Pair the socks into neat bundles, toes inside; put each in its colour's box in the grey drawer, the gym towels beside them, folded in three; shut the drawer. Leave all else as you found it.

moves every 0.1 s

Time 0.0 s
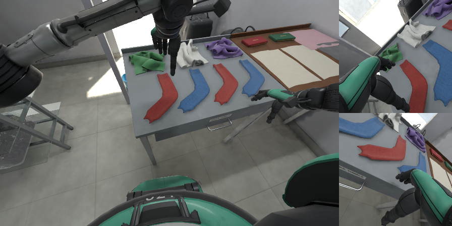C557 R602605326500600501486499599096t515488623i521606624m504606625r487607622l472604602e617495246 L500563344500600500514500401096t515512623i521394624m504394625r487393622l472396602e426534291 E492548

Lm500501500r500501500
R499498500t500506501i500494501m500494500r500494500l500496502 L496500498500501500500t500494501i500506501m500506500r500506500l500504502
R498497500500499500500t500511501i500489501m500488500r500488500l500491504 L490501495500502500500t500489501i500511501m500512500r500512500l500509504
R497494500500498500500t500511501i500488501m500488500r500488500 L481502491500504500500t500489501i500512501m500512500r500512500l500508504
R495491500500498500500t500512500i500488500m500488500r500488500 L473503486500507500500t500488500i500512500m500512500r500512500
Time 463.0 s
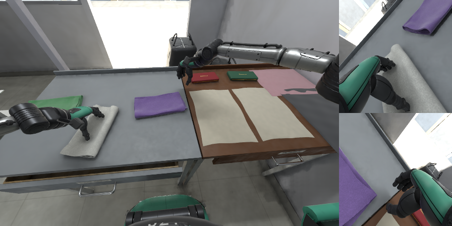C551 R520593384496600506445493583046t515516624i521577625m504578625r488578622l473580609e587529297 L419612321500600502481502402096t516511624i521396624m504396625r488395622l472397603e372537228 E495542

L500501498500516500500t498500499i500503501
L500501498500516500500i500505501
L500502498500516500500i500506501
L500502497500516499500t498499500i500506502
L500502496499516499500t499498500i500506501
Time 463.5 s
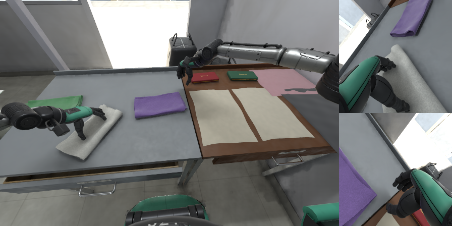C551 R520593384496600505445493583046t515516624i521577625m504578625r488578622l473580609e587529297 L419612320501600502454502411096t515511623i521400626m504396625r488395622l472397603e371537227 E495542

L500501495499517500500t499497501i500506502m501500500
L500502494500517500500t499496501i500506501
L501502493500516500500i500505501
L500502493499516500500i500505501
L500502492499516500500t499499500
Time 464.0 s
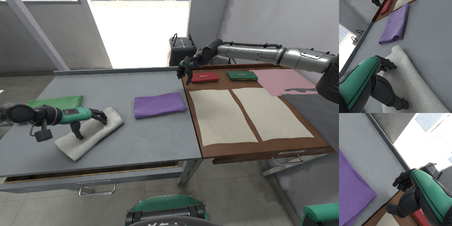C551 R520593384496600506445493583046t515516624i521577625m504578625r488578622l473580609e587529297 L419612317501600501430502428091t515506624i520404627m504396625r488395622l472397603e371537227 E495542

L500502492500516500500i501504501
L500502492499516500500
L500502492499517500500
L500503492499517500500
L501502492499516500500m500499501
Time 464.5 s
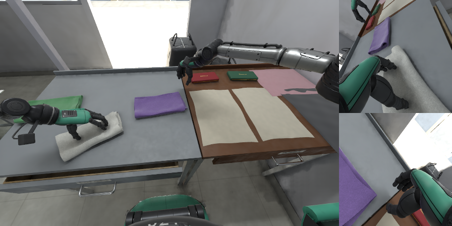C551 R520593384496600505445493583046t515516624i521577625m504578625r488578622l473580609e587529297 L419612313501600501413501451090t515506624i521405627m504396625r488395622l472397603e372537229 E495542

L500502492500516500500t500501500m500499500
L500502492500516500500i500502500
L500502492499516500500t501500500m500499500
L500502493499516500500m500498500
L500502493499515500500t501500500
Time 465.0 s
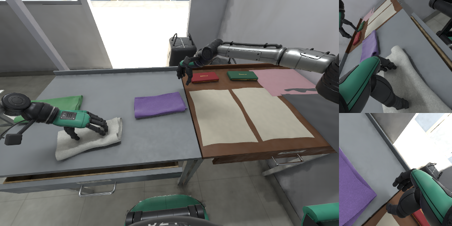C551 R520593384496600505445493583046t515516624i521577625m504578625r488578622l473580609e587529297 L419612310502600501403502477090t516506624i520405627m504396626r488395622l472397603e372538232 E495542

L500503494499514500500
L500502495500511500500
L500502496500508500500
L500502497499505500500i501502501
hold
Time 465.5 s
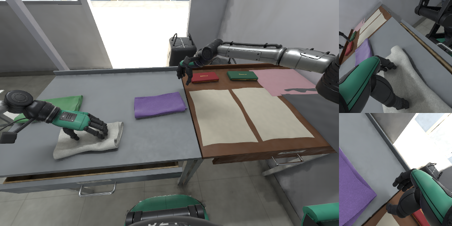C551 R520593384496600506445493583046t515516624i521577625m504578625r488578622l473580609e587529297 L419612308502600500400502492091t516506624i520405627m504395626r488395622l472397603e372539234 E495542

Li501503501
hold
Li501501500
hold
Li501500500
Li501500500m500499499
Li501500500
Lt499500500i501500500
Li500499500
hold
Lm500500501
hold
Li501499500m500501501
Li501498499
hold
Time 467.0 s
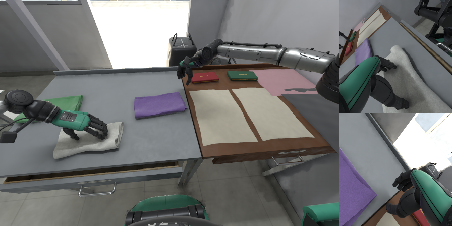C551 R520593384496600506445493583046t515516624i521577625m504578625r488578622l473580609e587529297 L419612308502600500400502492092t516506624i521404627m504395625r488395622l472397603e372539234 E495542

Li500498499
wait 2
Li500499500m499501500
Li500500501
Li500501501
Lm500502500
Li500501500
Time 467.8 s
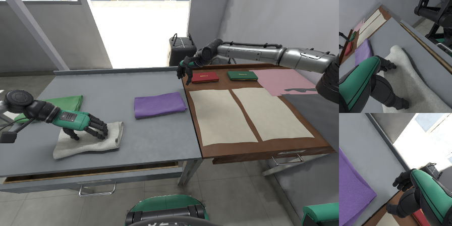C551 R520593384496600506445493583046t515516624i521577625m504578625r488578622l473580609e587529297 L419612308502600500400502492092t515506624i521403627m503395625r488395622l472397603e372539234 E495542

Li500499499
Li501498499
Li501497499
hold
Lm501501500
Lt501500500i500499500
Li500501500
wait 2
Li500502500
Li500502501
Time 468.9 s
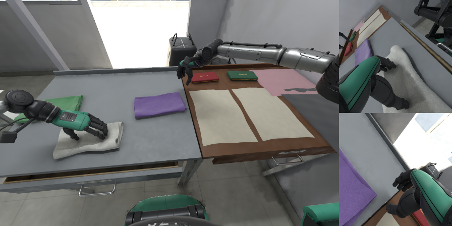C551 R520593384496600505445493583046t515516624i521577625m504578625r488578622l473580609e587529297 L419612308502600500400502492092t516506624i521402626m504396625r488395622l472397603e372539234 E495542

Lt499500500i499503501
Li499504501
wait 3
Li500503501
Lm500500501
Lt500499500
hold
Li500502500
hold
Li500501500
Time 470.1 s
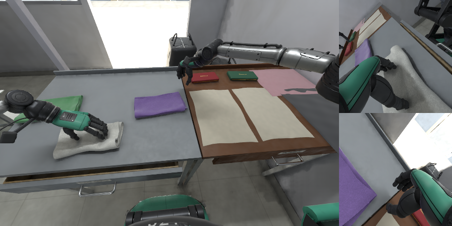C551 R520593384496600506445493583046t515516624i521577625m504578625r488578622l473580609e587529297 L419612308502600500400502492091t516506624i521404627m504396626r488395622l472397603e372539234 E495542

hold
Lm500500499
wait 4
Lt500499501i500503501m500505501r500503500l500503502
L500498499t500497502i500505502r500504500
L500493499i500504501
L499487500t500497501i500502501m501504500
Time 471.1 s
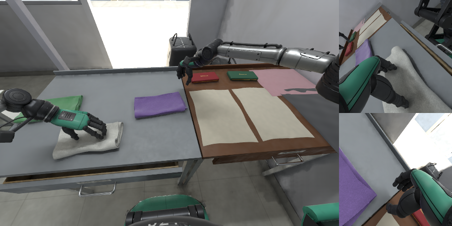C551 R520593384496600505445493583046t515516624i521577625m504578625r488578622l473580609e587529297 L419610307502600499400502492085t515504625i520409628m504400626r488399622l472400604e372538234 E495542

L500482500501499500500i501494499m500501500r500502500
L501481501501494500500t500491502i500494499m500502500r500504500l500503501
L502482503500489499500t499504499i500493498m500499500r499500500l500499500
L504485505500486498500r500498500l500499500
L506487507501486498500i500496498m500498500
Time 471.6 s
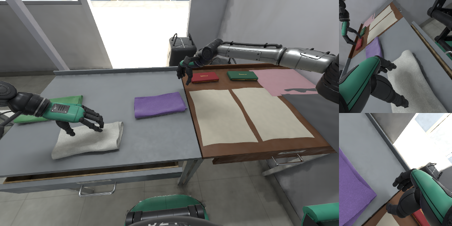C551 R520593384496600505445493583046t515516624i521577625m504578625r488578622l473580609e587529297 L420601309503600501403503476088t515505625i521403627m504401626r487399622l472399604e372536229 E495542

L507490508501487499500t500503499i501494498r500499500
L507493507500489499500
L505497506500492499500
L503499504501495499500i500495498
L502500502
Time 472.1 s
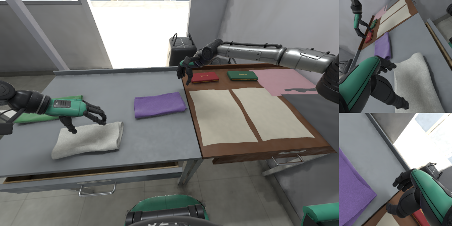C551 R520593384496600505445493583046t515516624i521577625m504578625r488578622l473580609e587529297 L423599312505600502408505461091t515507624i521402626m504400626r487399622l472401605e372536228 E495542

L501500500500499500500
L500500500
hold
B499500500
B493502500
B480507500
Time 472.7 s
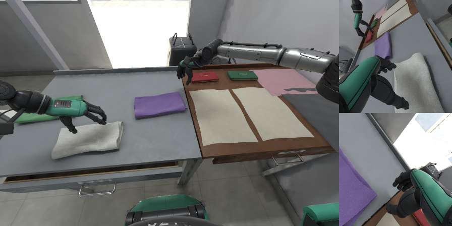C551 R520593383496600505445494583046t515516624i521577625m504578625r488578622l473580609e587529296 L423599312505600502408505461091t515507624i521402626m504400626r487399622l472401605e371536227 E495542

B466511501
B455515501
B448518501
B444519501
L500500500 B445518501
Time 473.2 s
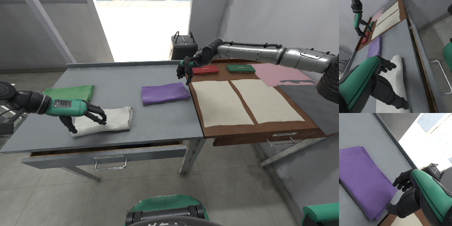C551 R520593384496600506445493583046t515516624i521577625m504578625r488578622l473580609e587530297 L423599313505600502408505461091t515507624i521402626m504400626r487399622l472401605e372536228 E495542

B450517501
B458514501
B469510501
B483506500
hold
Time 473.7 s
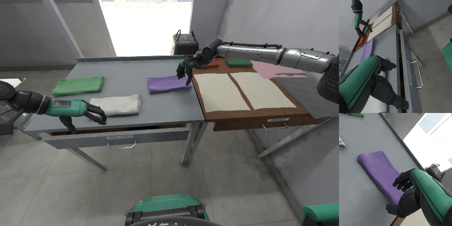C551 R520592384496600506445493583046t515516624i521577625m504578625r488578622l473580609e587530298 L423598313505600503408505461091t515507624i521402626m504400626r487399622l472401605e372536230 E495542

hold
hold
hold
hold
hold
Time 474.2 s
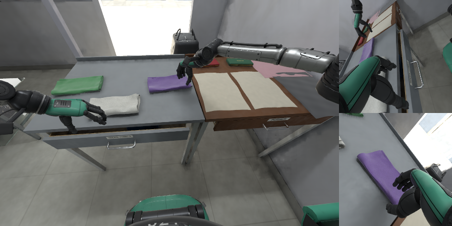C551 R520593384496600506445493583046t515516624i521577625m504578625r488578622l473580609e587529297 L423598312505600502408505461091t515507624i521402626m504400626r487399622l472401605e372536228 E495542

hold
Li500497499l500501501
L502501498501498499500t500494500i500500499m500505500r500506500l500506503
L503502495502495498500t500488500i500506499m500511500r500511500l500510504
L505504492502492498500t500489500m500511500r500512500
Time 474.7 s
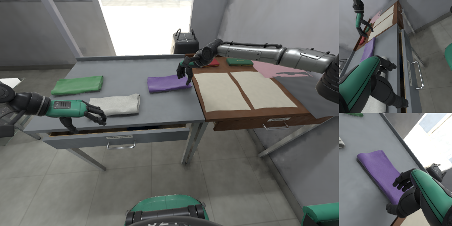C551 R520593384496600505445493583046t515516624i521577625m504578625r488578622l473580609e587529297 L424599312506600504410507457082t515501625i521404627m504405626r487405622l472407608e371535226 E495542

L508506491503490497500t500490500i500504498m500511500r500512500l500510502
L510507490504487496500t500489500i500506499m500512500r500512500l500512500
L510509489504485495500t500489500i500510500m500512500r500512500l500511500
L510510489504485495500t500490500i500512500m500512500r500512500l500510499
L510510490505485495500t500491500i500511500m500511500r500510500l500504500
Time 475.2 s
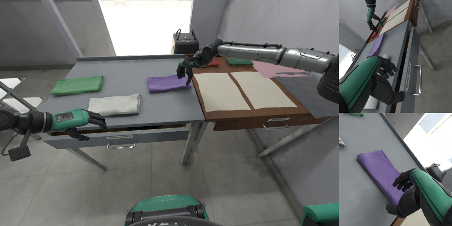C551 R520593384496600505445493583046t515516624i521577625m504578625r488578622l473580609e587529297 L429603307511599512423516438049t515485625i521417626m504423626r487423622l472424609e371533216 E495542

L510510491505485495500t500491500i500512500m500506500r500505500l500505500
L510510493505485495500t500499500i500501500m500502500r500503500l500502500
L508509495504487496500t501490498i500506499m500505499l500502500
L507507496503490497500t500498500i500504500m500502500
L506506496503491497500t501491498i500507499m500503499
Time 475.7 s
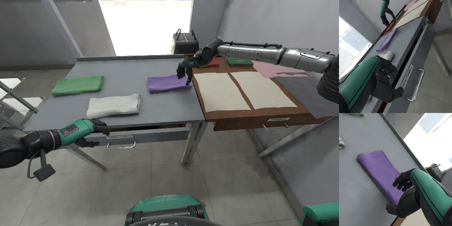C551 R520593384496600505445493583046t515516624i521577625m504578625r488578622l473580609e587529297 L434608304514596523442527423029t515474624i521428625m504432625r487430622l472428609e372532212 E495542

L505506497503491497500t500502500i500501500m500499500
L506506497503490497500t500502500i500501500
L506507498503490498500
L506508499504489498500
L508510499505487499500
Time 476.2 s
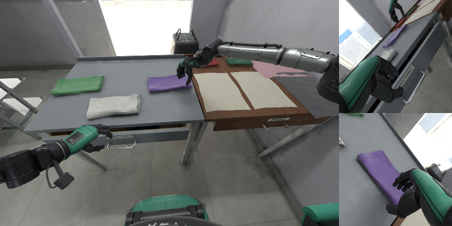C551 R520593384496600505445493583046t515516624i521577625m504578625r488578622l473580609e587529297 L437612303514594531459534416029t515475624i521431625m504431625r487430622l472428609e372537209 E495542

L510511500506486499500
L511510502507485499500
L512510503508485498500
L513511504508485498500e503500563
L512512505508485498500e509511560
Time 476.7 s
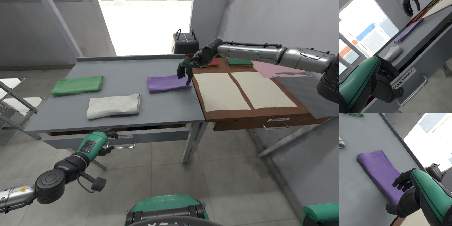C551 R520593384496600506445493583046t515516624i521577625m504578625r488578622l473580609e587529297 L443617305506589546483546413030t515475624i521431625m504431625r487430622l472428609e372538230 E495542

L511513504508485498500e514521553
L509515503507485499500e517527544
L506518503506486499500e518532533
L504521502505489499500e516531520
L502523501e511526508
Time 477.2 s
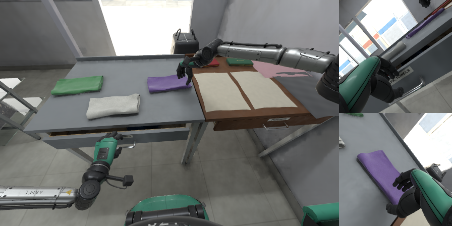C551 R520593383496600505445493583046t515516624i521577625m504578625r488578622l473580609e587529297 L446626307496582557506557418030t515475624i521431625m504431625r487430622l472428609e380552250 E495542

L500520500e507517501
L500515500e503512498
L500508500e502507498
Le501503499
L500501500
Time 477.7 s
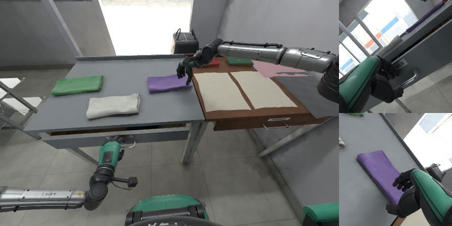C551 R520593383496600505445493583046t515516624i521577625m504578625r488578622l473580609e587529297 L446633307495582557507557418030t515475624i521431625m504431625r487430622l472428609e382558250 E495542

hold
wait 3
L500501500
L500502499e500504496
L500504499e500506494
L500505499e501506496
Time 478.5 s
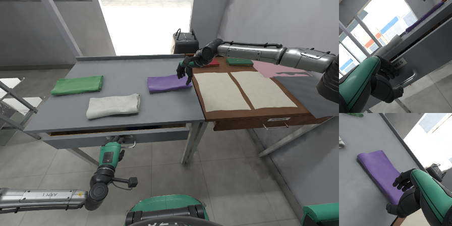C551 R520593383496600505445493583046t515516624i521577625m504578625r488578622l473580609e587529297 L446634307495582557507557418030t515475624i521431625m504431625r487430622l472428609e382559249 E495542

L500505500e502505498
L500505500
L500505500
L500506499
L500506500500499500500
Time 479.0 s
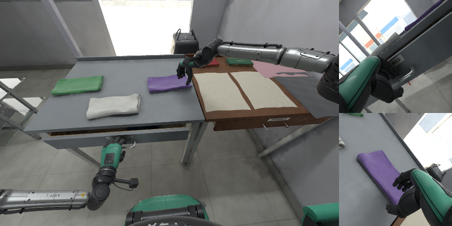C551 R520593384496600505445493583046t515516624i521577625m504578625r488578622l473580609e587529297 L446637307495582557507557418030t515475624i521431625m504431625r487430622l472428609e383561249 E495542

L499505501
L499504501
L500503501
L501502501
hold
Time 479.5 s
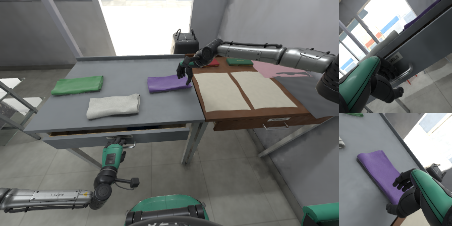C551 R520593384496600505445493583046t515516624i521577625m504578625r488578622l473580609e587529297 L446640308495582557507557418030t515475624i521431625m504431625r487430622l472428609e384563250 E495542

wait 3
Lt500498500i500503500m500503500r500504500l500503500
Lt500496500i500505500m500505500r500505500l500505500
Lr500505500l500505500
Lt500497500i500505500m500505500r500506500l500505500
Lt500497500i500505500m500505500r500505500l500505500
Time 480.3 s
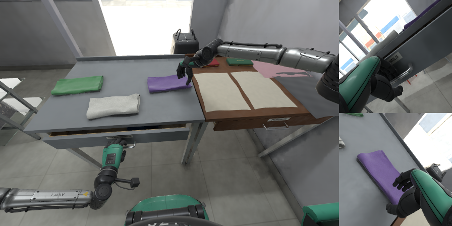C551 R520593384496600505445493583046t515516624i521577625m504578625r488578622l473580609e587529297 L446640308495582557507557418021t515472624i521436625m504436625r487436622l472433609e384563250 E495542

Li500505500m500505500r500506500l500505500
Lt500497500i500505500m500505500r500506500l500505500
Lt500497500i500505500m500505500r500506500l500505500
Lt500496500i500505500m500505500r500500499l500505500
Li500502500m500505500l500505500
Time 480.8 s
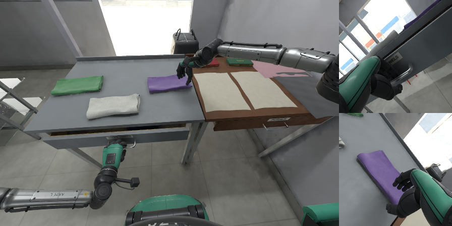C551 R520593384496600505445493583046t515516624i521577625m504578625r488578622l473580609e587529297 L446639308495582557507557418009t516468624i521443626m504444626r487442622l472441609e384563250 E495542

Lt499496501i500500499m500505500l501506500
Lt499496500i500500499m500500499l501500500
Lt500495500m500499499
Lt500494500
Lt500495500i500499500
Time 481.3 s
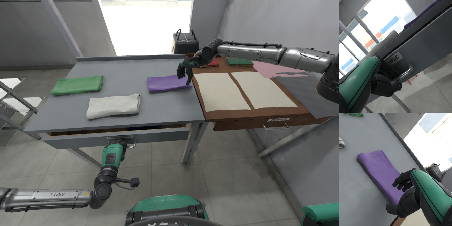C551 R520593384496600505445493583046t515516624i521577625m504578625r488578622l473580609e587529297 L446640308494582557507557418003t515461624i521442625m504444625r487440621l472442610e384563250 E495542

L500500499t500495500
Lt501491496i500505498m500503498l500502499
Lt503477489i499514495m500508497r501503499
Lt505466479i499521491m501512494r501505498l501503499
Lt505466479i499520491r501506498
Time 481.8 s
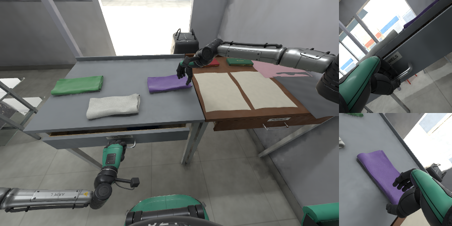C551 R520593383496600505445493583046t515516624i521577625m504578625r488578622l473580609e587529297 L446640308494582557507557418000t516455623i519445624m505447624r488441621l472441609e384563250 E495542

hold
L500497499501500499500l501504499
Li501519491
Lt504468481
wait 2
L500497498t505467479l500502500
L500497496
L500497493
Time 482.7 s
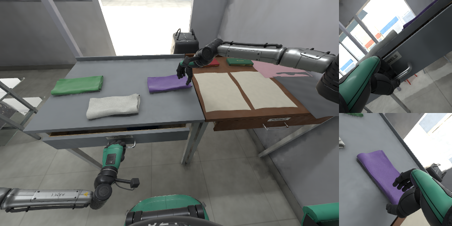C551 R520593383496600505445493583046t515516624i521577625m504578625r488578622l473580609e587529296 L446640307494582557506557418000t515454622i517445624m505448624r488442621l472441610e384563249 E495542

L501497489
L501497486
L501497483
L502497481
L502497480
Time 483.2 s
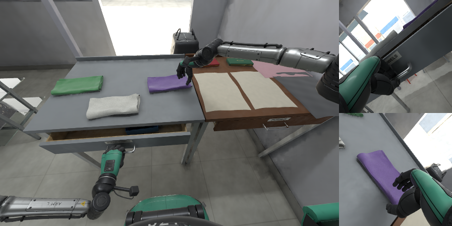C551 R520593383496600505445493583046t515516624i521577625m504578625r488578622l473580609e587529296 L446640301494582557506557418000t515454622i517445624m505448624r488442621l472440610e383564247 E495542

L502497481
L502497481
L502497481
L502497481
L502497481
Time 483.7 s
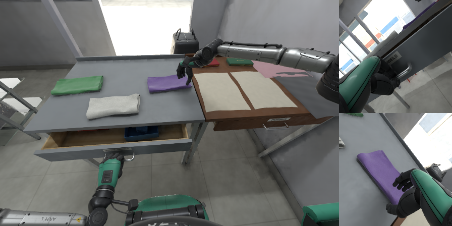C551 R520593383496600505445493583046t515516624i521577625m504578625r488578622l473580609e587529296 L447640292494582557506557418000t515454622i517445624m505448624r488442621l472440610e383566244 E495542

L502497480
L502497480
L502497481
L502497481
L502497481
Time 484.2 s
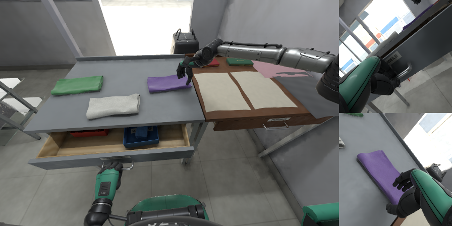C551 R520593383496600505445493583046t515516624i521577625m504578625r488578622l473580609e587529297 L448640283494582557506557418000t515454622i517445624m505448624r488442621l472440610e383567241 E495542

L502497480
L502497481
L502497481
L502497481
L502497480
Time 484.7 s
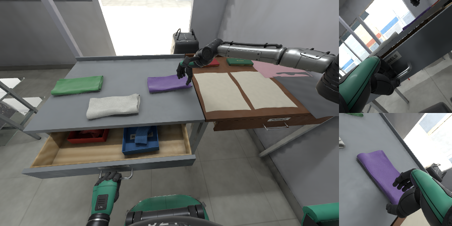C551 R520593383496600505445493583046t515516624i521577625m504578625r488578622l473580609e587529297 L449640274494582557506557418000t515454622i517445624m505448624r488442621l472440610e383569238 E495542

L502497480
L502498480
L502498481
L502497481
L502497483
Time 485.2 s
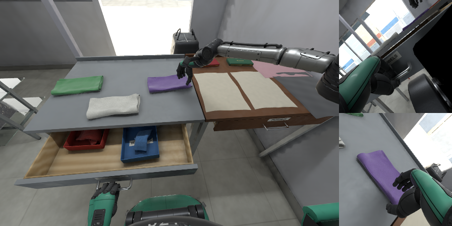C551 R520593384496600505445493583046t515516624i521577625m504578625r488578622l473580609e587529297 L450640265494582557506557418000t515454622i517445624m505448624r488442621l472440610e384572235 E495542

L502498486
L502498489
L501497492
L501497495
hold
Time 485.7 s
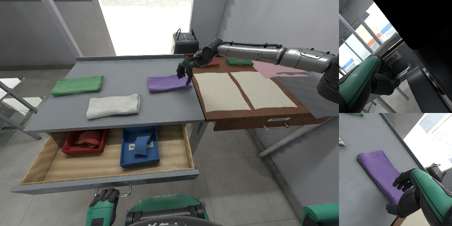C551 R520593384496600505445493583046t515516624i521577625m504578625r488578622l473580609e587529297 L450640260494582557506557418000t515454622i517445624m505448624r488442621l472440610e385573234 E495542

hold
L500500499500500500500
hold
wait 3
L501497498501499497500t503482491i502511496m500505498r500502500l501503499
L501497498501498496500t500499499i500501500m500501500r500501500l500501500e499500494
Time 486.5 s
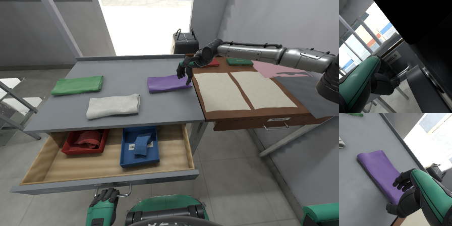C551 R520593384496600505445493583046t515516624i521577625m504578625r488578622l473580609e587529297 L450641260494582557506557418000t515453622i517445624m505448624r488443621l472439610e384573234 E495542

L501497498t500502499i500498500m500499500r500499500l500499500
Lt500502499i499497500m500498499r500498499l500498500
Lt500501499i499497500m500498499r500498499l500498500
Lt500502500i499497500m500498499r500498500l500497500
Lt500511501i500491500m500491500r500493500l500494499
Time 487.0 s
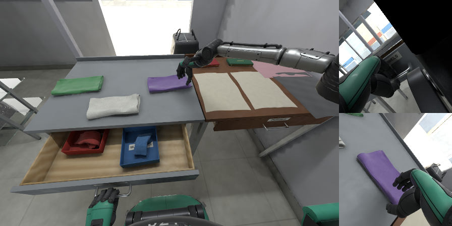C551 R520593384496600505445493583046t515516624i521577625m504578625r488578622l473580609e587529297 L450640260496582557508557418000t515457621i517441625m505444624r488439621l472436610e384573233 E495542

Lt500518502i501487501m500486500r500491500l501492499
Lt500516502i501490501m500486501r500488500l500493499
Li503496501m500493501r500494501
L500499500t500504501m500499501r500499501l500499500
L500493500r500502500e496496494
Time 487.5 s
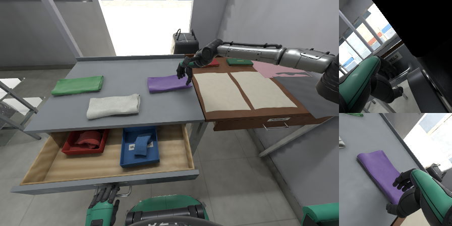C551 R520593384496600505445493583046t515516624i521577625m504578625r488578622l473580609e587529297 L450640260496582557509557419031t515475624i520430626m505429625r488428622l472428609e384573233 E495542

L499486499r500502500e492491487
L495479498i501500500e488484481
L490475497500501501500i501501500m499500500e485476477
L477480496501501501500e482466476
L464487495
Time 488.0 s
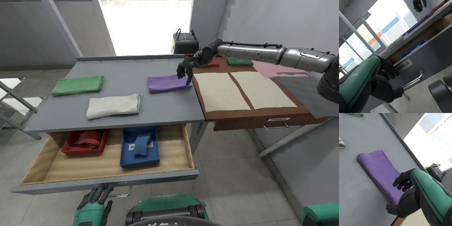C551 R520593384496600505445493583046t515516624i521577625m504578625r488578622l473580609e587529297 L445630259495582557507557418030t515476624i521430626m504430625r488430622l473428609e377562222 E495542

L458491496502500500500
L458491496
L458489497
L459487498499500500500
L460485499
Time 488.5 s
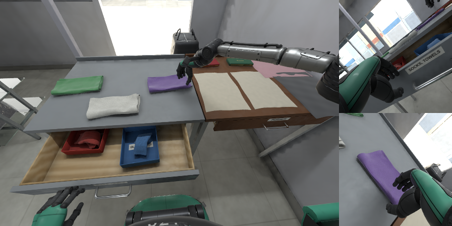C551 R520593384496600505445493583046t515516624i521577625m504578625r488578622l473580609e587529297 L423624257495581558507558419030t515476624i521431626m504431625r488430622l473428609e372536212 E495542

L460483499499499500500
L460482500498499500500
L462483503497500500500
L469486514492500499500
L476489527488500499500
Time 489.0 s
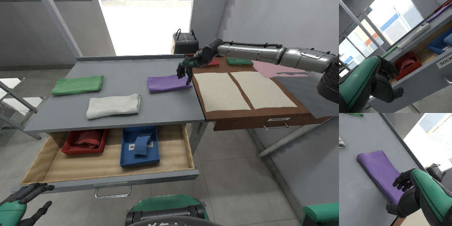C551 R520593384496600506445493583046t515516624i521577625m504578625r488578622l473580609e587529297 L403616259496585552508552415030t515476624i521431626m504431625r488430622l473428609e377511205 E495542

L484491537487500499500e513473488
L490493541487499499500
L496498542486499499500
L502504541485500499500
L506513539484501499500
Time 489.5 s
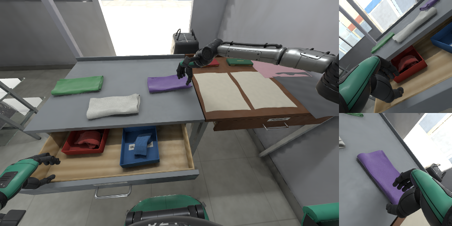C551 R520593384496600506445493583046t515516624i521577625m504578625r488578622l473580609e587529297 L399615279498596528509528404030t515476624i521431626m504431625r488430622l473428609e379505204 E495542

L509521535485500499500
L509529526489500499500
L506533517493500499500
L503533509496499500500
L502530504
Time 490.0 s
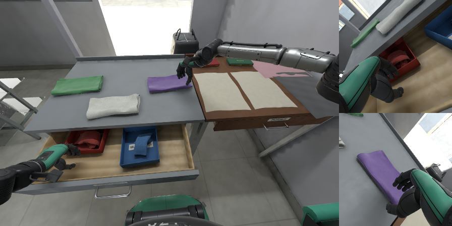C551 R520593384496600505445493583046t515516624i521577625m504578625r488578622l473580609e587529297 L402630291500600509509509401030t515476624i521431626m504431625r488430622l473428609e372521216 E495542

L501523502
L500515501500500500500
L500507500
hold
hold
